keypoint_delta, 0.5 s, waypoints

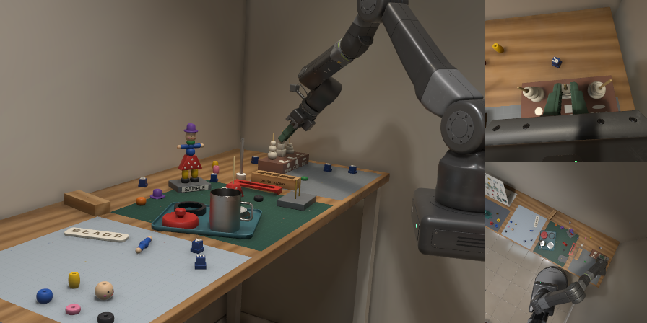R 152 359 1906, -54 78 32, 51 0 86, 14. Base. Camera 458, 1 23 97, 100 -4 0

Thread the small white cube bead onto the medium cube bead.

R501495499495500492506500509
